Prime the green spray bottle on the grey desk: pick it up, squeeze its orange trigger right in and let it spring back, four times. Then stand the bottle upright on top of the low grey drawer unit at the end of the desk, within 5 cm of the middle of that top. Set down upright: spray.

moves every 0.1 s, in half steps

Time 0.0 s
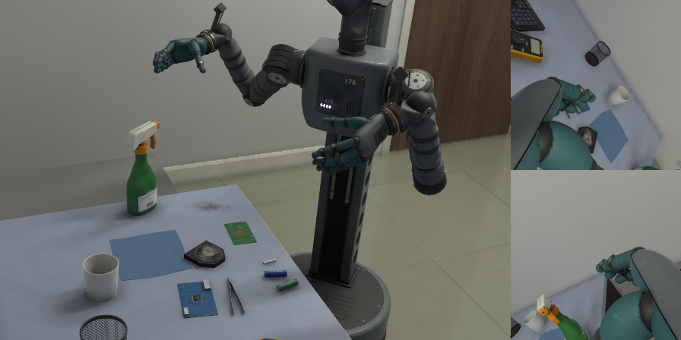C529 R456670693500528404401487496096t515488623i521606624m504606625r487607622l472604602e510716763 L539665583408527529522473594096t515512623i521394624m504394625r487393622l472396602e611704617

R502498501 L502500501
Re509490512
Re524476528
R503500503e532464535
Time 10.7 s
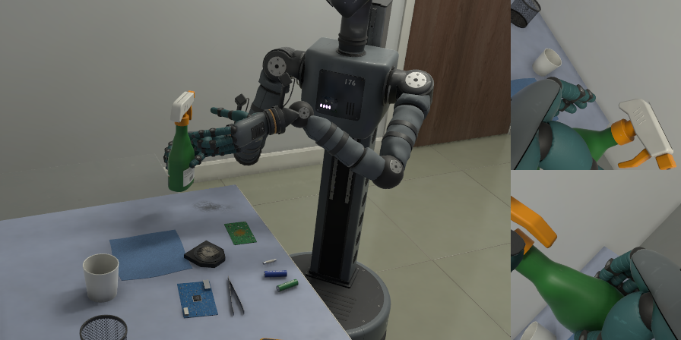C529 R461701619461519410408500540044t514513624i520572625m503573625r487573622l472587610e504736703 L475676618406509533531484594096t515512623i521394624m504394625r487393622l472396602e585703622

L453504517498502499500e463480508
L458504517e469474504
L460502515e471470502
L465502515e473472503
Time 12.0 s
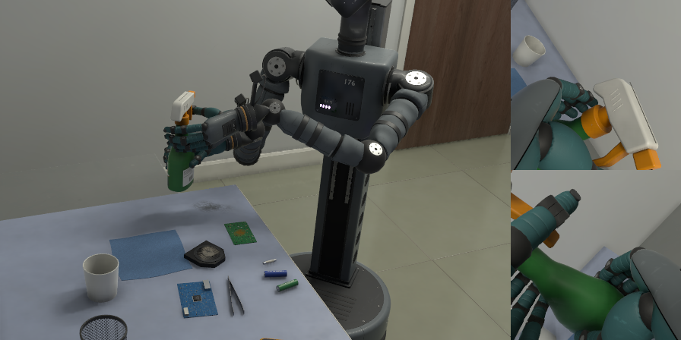C529 R461701619461519410408501540044t514513624i520572625m503573625r487573622l472587610e504736703 L460677623406509534532485594083t515502624i521405626m504404625r488403622l472401605e575694623

Lt500488500i500511500m500512500r500512500
Lt500488500i500511500m500512500r500512500
Lt500487500i500511500m500512500r500512500
Lt500501500i500511500m500512500r500499500
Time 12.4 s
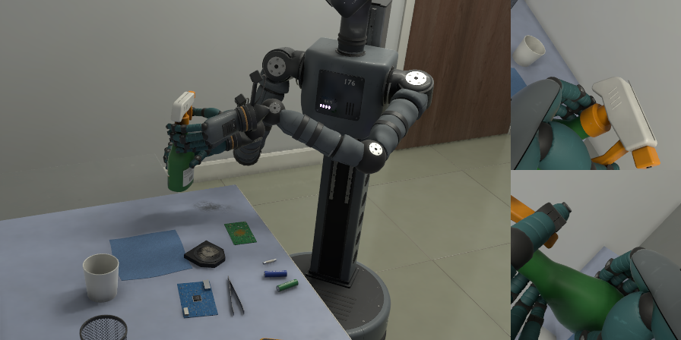C529 R461701619461519410408500540044t514513624i520572625m503573625r487574622l472587610e504736703 L460677623406509534532485594055t515489624i521419626m504419625r488415622l472396602e575694623

Lt500501500i500508500r500500499
Lt501489499i500503499m500500499r500502500
Lt502474496i500507498m500500499l500501501
Lt502466492i499512497m500503498r500505500
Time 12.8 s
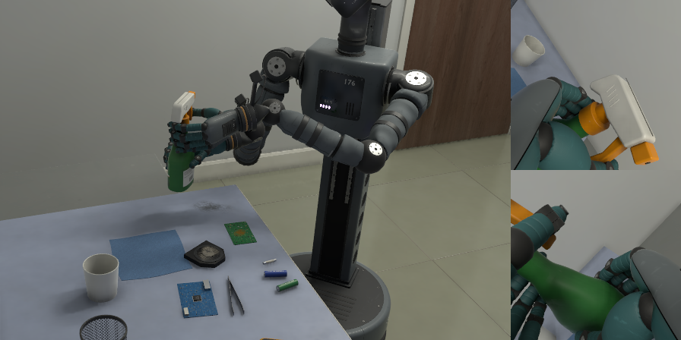C529 R461701619461519410408500540044t513513624i520572625m503573625r488574622l472587610e504736703 L460677623406509534532485594043t516483624i521425625m504425625r488414622l472396602e575694623

Lt501473494i499515497r500507499
Lt502476493i499520495m500509498r500508499
Rt506544486i501478494r500493498 Li500519496m500509499r500508499
Lt503482494i500518496r500508500
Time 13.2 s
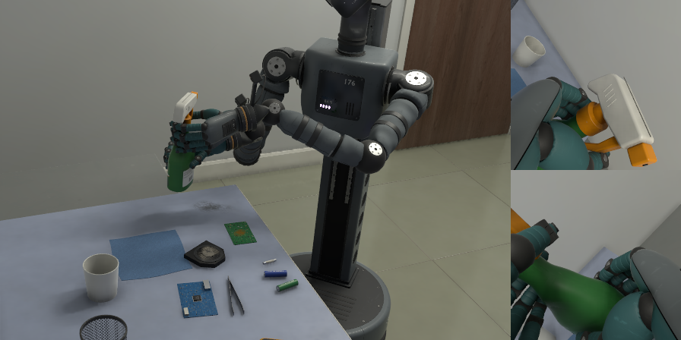C529 R461700619461519410408500540044t512513624i520571625m503573625r488574622l472587610e504736703 L460677623406509533532486594021t514468621i521432623m504433623r488419621l472397603e574695623

Lt504480494i500517496m500504500r500509499
Lt505482495
Lt505484496i499511498m500501500r499508499
Rt508544486m501487496 Lt503492498i499505499r500504500
Lt500500499i500501500m500499500r500499500
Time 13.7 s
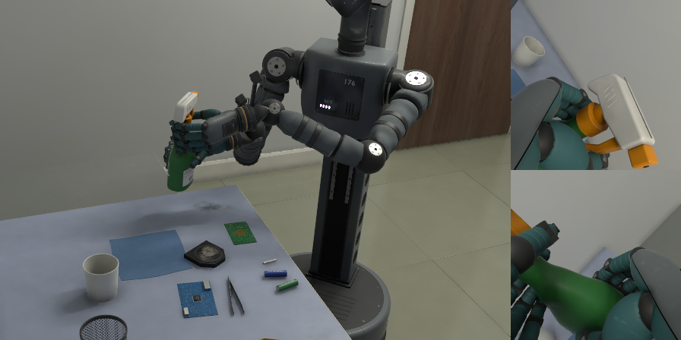C529 R462700619461519410408500540044t513513624i522571625m504573625r487574622l472587610e504736703 L460677623406509533532486594020t513469622i521433624m504436623r488421621l472397603e574695623

Lt500501500i500500499
Li500500499m500498500r500498500
Lt501497500i500501500m500498500r500499500
Lt501496499i500501500m500498500r500499500
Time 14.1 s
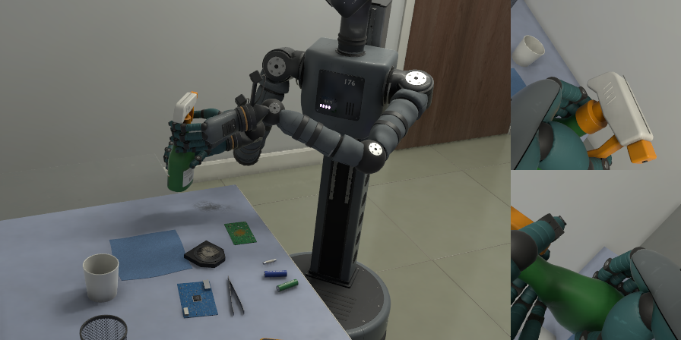C529 R462701619461519410408500540044t513513624i522571625m504573625r487574621l472587610e504736703 L460677623406509534532485594032t512477623i522428624m504432624r489417621l472397603e574695623

Lt502505501i500493501m500487501r499493500
Lt503514501i499486501m500483501r499488500l500499500
Lt503515501i499485501m500483501r499488500
Lt503514500i499491500m500492500r499495500
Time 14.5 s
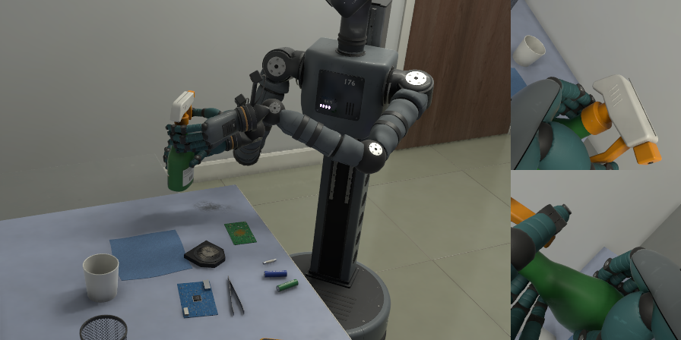C529 R461701619461519410408500540044t515513624i522572625m504573625r487573621l472587610e504736703 L460677623406509534532485594063t515491624i521413625m504415625r488404621l472397603e575694623

Lt501504500i500499500m500498500r500502500
Lt499499500i500503500r500505500
Lt499497500r500506500
Lr500505500
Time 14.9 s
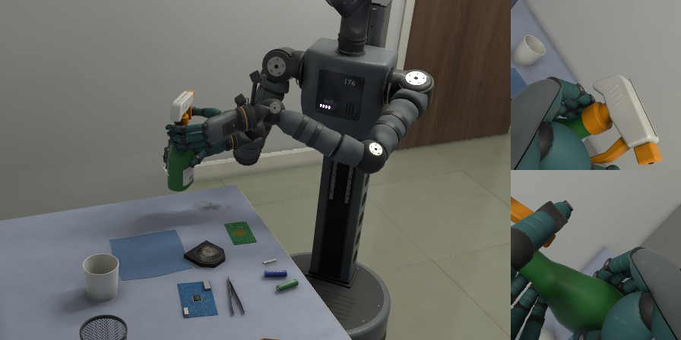C529 R461700619461519410408500540044t515513624i522572625m504573625r487573621l472587610e504736703 L460677623406509534532485594063t515493624i521414625m504414625r488410621l472397603e575694623

Lr500505500
hold
Lr500503500
Lt500494500i500506500m500505500r500499500l500505503
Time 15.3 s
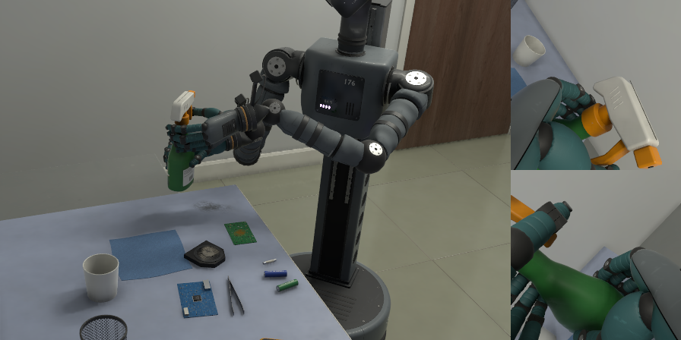C529 R461701619461518410408500540044t515513624i522572625m504573625r487573621l472587610e504736703 L460677623406509534532485594062t515492624i521415625m504415625r488413621l472397603e575694623

Lt500488500i500511500m500511500r500499500l500509505
Lt500487500i500512500m500512500l500510505
Lt500502500i500510500m500511500l499499500
Lt500490499i500503499m500498500r500502500l500501500
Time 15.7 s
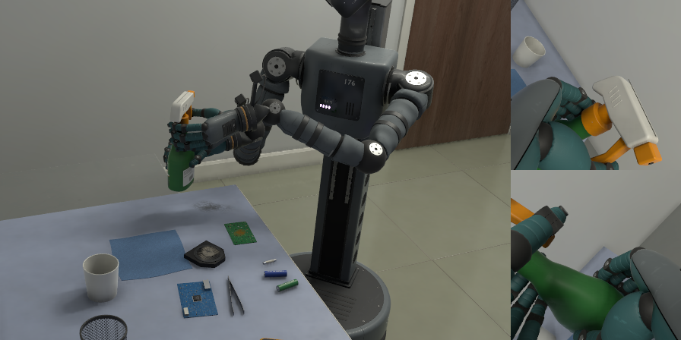C529 R461701619461519410408500540044t515513624i522572625m504573625r487573621l472587610e504736703 L460677623406510534532486594047t515489624i521426626m504427625r488412621l473401605e575694623

Lt501475495i500507498m500498499r500504500l499502501
Lt503463491i500511497m500501499r500505500
Lt503470493i500513498m500505499r500506500l499504502
Lt503476493i499518496m500509498r500507500
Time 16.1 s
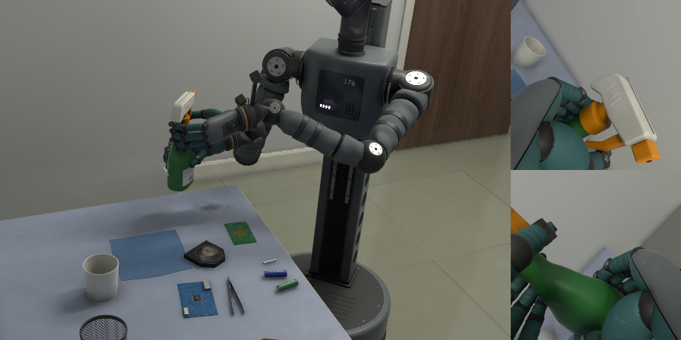C529 R461701619460519410408500540044t515513624i522572625m504573625r487574621l472587610e504736703 L460677623406510533532486594026t515469622i521428624m504428624r488415621l473402605e575694623

Lt503480494i499519496m500509498r500507500
Li499519496m500506499r500508499l499505502
Rt507544486i498477493r500494499 Lt504479493m500505500r500508499
Ll498504502
Lt503489497i500508498m500502499r500503500l499502501
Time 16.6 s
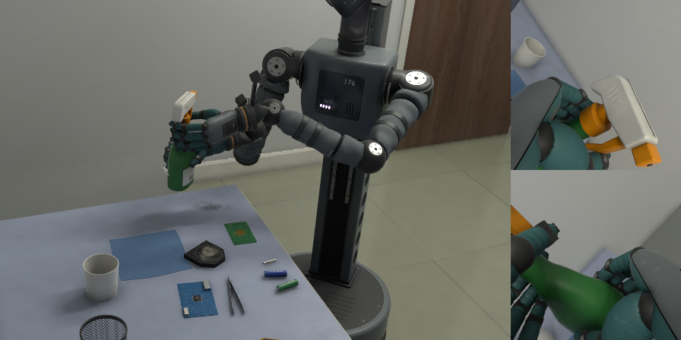C529 R462700620460519410409500540044t515513624i521572625m504573625r487574621l472587610e504736703 L460677623406510533532486594023t514470622i521432624m504432624r488418621l473403606e574694623

Lt501500500i500499500m500499499r500499500l500499500
Lt500501500m500498499r500498500
Lt501500500i500499500m500497500r500498500l500499499
Lt501497499i500501500m500498500r500499500l499499500
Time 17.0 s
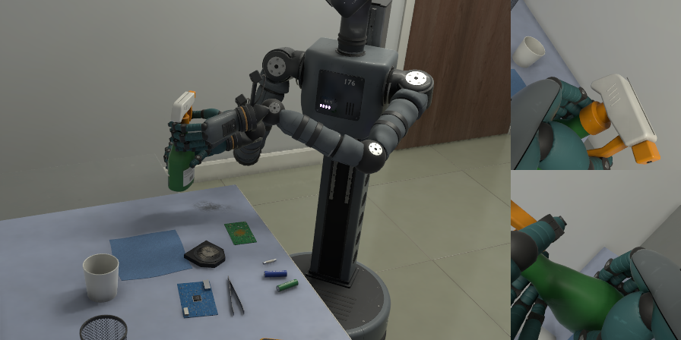C529 R462701619461519410408500540044t515513624i520572625m504573625r487573621l472587610e504736703 L460677623406510533532486594035t512478623i521427625m504429624r488414621l474400605e574694623

Lt501496499i500501500m500498500r500498500l499499500
Lt502504500i500494500m500491500r499492500l498496498
Lt503511501i500488500m500485500r499488500l498496498
Lt503512501i500488500m500486501l498496498
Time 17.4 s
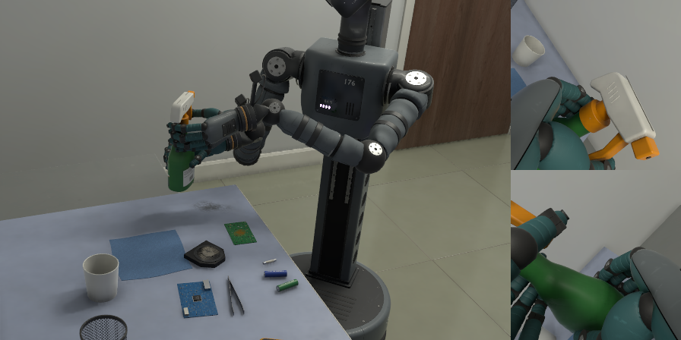C529 R461701619461519410408500540044t515513624i520572625m504573625r487573621l472587610e504736703 L460677623406509534532485594050t514484623i521419625m504420624r488406622l473397603e574694623

Lt502511501i500493500m500494501r500498500
Lt500504500i500500501m500500501r500504500l500499500
Lt499499500m500502500r500506500l500501501
Li500502500r500505500
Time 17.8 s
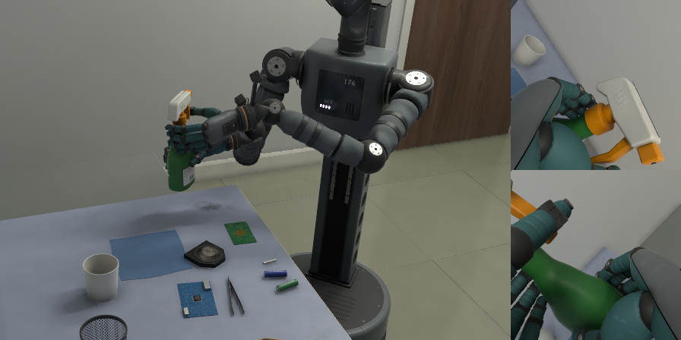C529 R461701619461519410408500540044t517513624i520572625m504572625r487572621l472587610e504736703 L460677623406509534532485594064t515493624i521414626m504414625r488406621l472395602e575694623

Lm500501500r500505500l500501501
Rt503544486r501495499 Lr500504500l500502501
Lr500503500l500502501
Lr500503500l500503501
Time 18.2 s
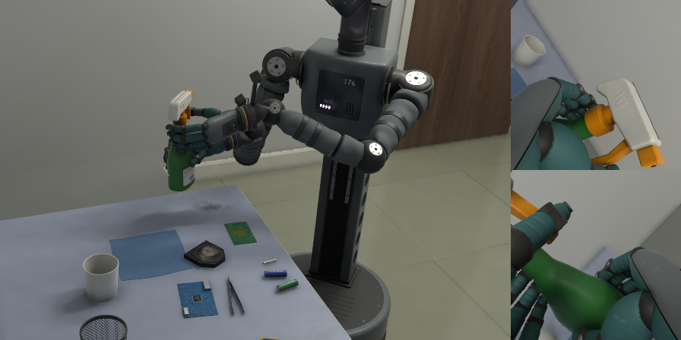C529 R461701619461519410408500540044t517513624i520572625m504572625r487572621l472587610e504736703 L460677623406509534532485594062t515492624i521415625m504415625r488411621l472397603e575694623

Lt500495500i500506500m500505500r500500501l500502501
Lt500489500i500512500m500511500l500505503
Lt500488500i500512500m500512500r500499500l500508504
Rt502544486 Lt500501500i500504500m500504500r500499499l500497498
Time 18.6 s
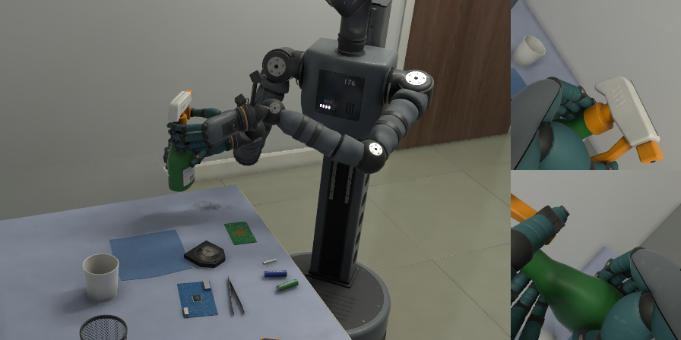C529 R461701619461519410408500540044t516513624i520572625m504572625r488572621l472587610e504736703 L460677623406510534532485594049t515487624i521423625m504423626r488410622l472400605e575694623

Lt501489499i500503500m500499500r500500499l500499500
Lt502474495i499509498m500501498r500503500l500498499
Lt503465492i499515497m500505498r500505500l500499499
Lt503472493i499516497m500507498r500506500l499500500
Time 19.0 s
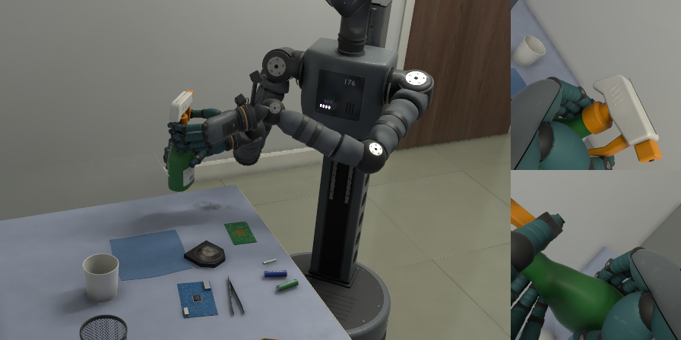C529 R461700619461519410408500540044t515513624i520572625m504572625r488573621l472587610e504736703 L460677623406510534532485594035t514474623i520425625m504424624r488411621l472398604e575694623

Lt503476493i500520496m500512498r500507500l499501501
Lt503481494i500520496m500512498r500508500l500498499
Lt504481494i500519496r500508500l500499499
Lt505481494m500507499r500508499l500502501
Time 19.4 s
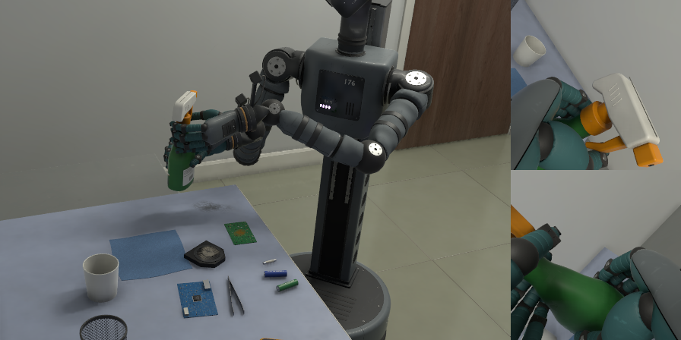C529 R462700619461518410408500540044t514513624i521571625m504573625r488573622l472587610e504736703 L460678623406510533532485594018t513468621i520434624m504434623r488416622l473397603e574695623

Lt505485496i500511498m500504500l499503502
Lt502492498i500505499m500501500r499503500l500501501
Lt500499500i500499500m500499500r500499500l500498499
Lt500500499i500499500m500498500r500498500
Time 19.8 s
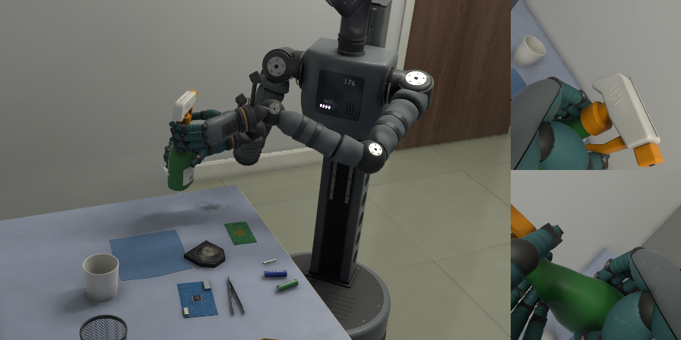C529 R462700619461518410408500540044t514513624i521571625m504573625r488573622l472587610e504736703 L460678623406510533532486594025t512472623i520432624m504433624r489416621l473398603e574695623

Lt501500499i500499499m500498499r500498500l500497499
Lt501497499i500501500m500498499r500498500l500498499
Lt502496499i500500499m500498499r500498500l499498499
Lt503505501i501493501m500490501r499492500l499498499
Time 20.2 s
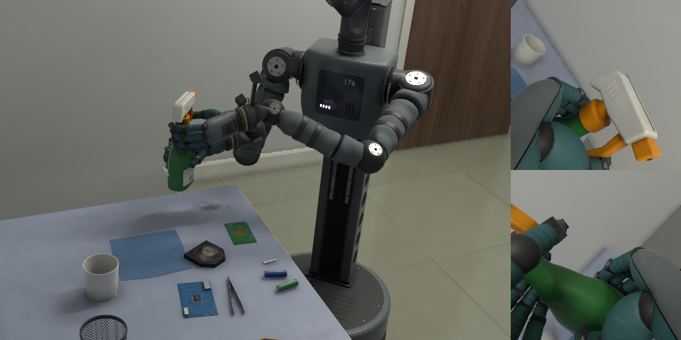C529 R462700619461518410408500540044t514513624i521571625m504573625r488573622l472587610e504736703 L460677623406509534532485593034t512477623i519427624m504429624r489412621l473395602e574695623

Lt504514502i502486501m500483501r499489500
Rt506544486r500494499 Lt504516502i502486501m500482501r499489500l499500500
Lt504515500i502489500m500492500r500496500
Lt501504500i500498500m500499500r500502500l500501501
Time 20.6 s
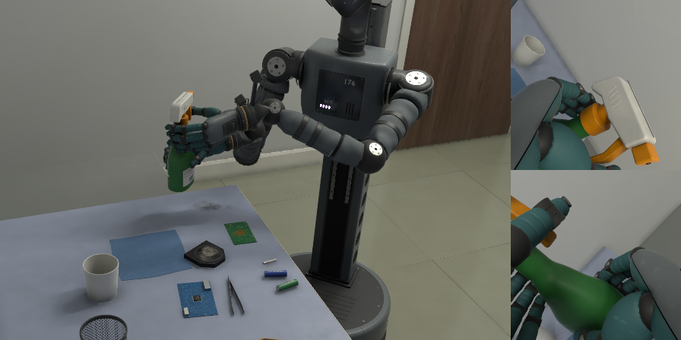C529 R461701619461519410408500540044t515513624i520572625m504573625r487573622l472587610e504736703 L460677623406509534532485594068t516495624i522411625m504412625r488401621l472395602e575694623

Lt499499500i500503500m500503500r500505500
Lt498496500r500505500
Lr500505500
Lt500499500r500505500
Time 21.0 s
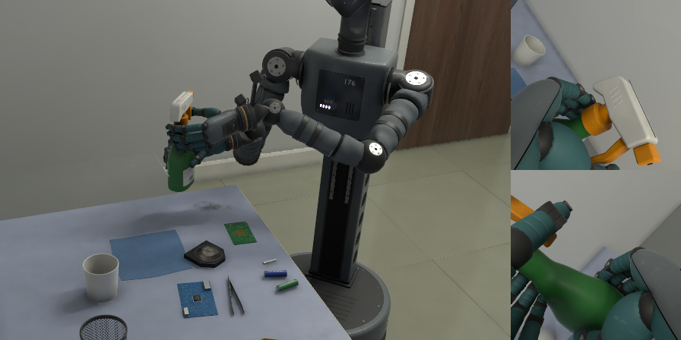C529 R461701619461519410408500540044t515513624i520572625m504573625r487573622l472587610e504736703 L460677623406509534532485594062t515492624i521414625m504415625r488408621l472397603e575694623

Lr500505500
Lr500504500
Lr500504500l499500500
Ll500501501
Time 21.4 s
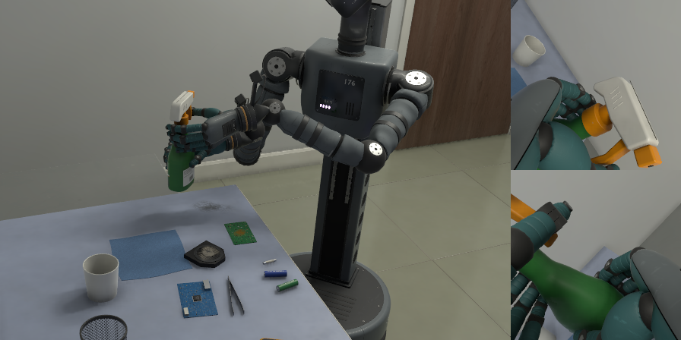C529 R461701619461519410408500540044t515513624i520572625m504573625r487573622l472587610e504736703 L460677623406509534532485594062t515492624i521415625m504415625r488413621l472397603e575694623

Lt500495500i500506500m500505500r500505500l500504502
Lt500489500i500512500m500511500r499500500l500508504
Lt500494500i500512500m500512500
Lt500501500i500507500l500498499
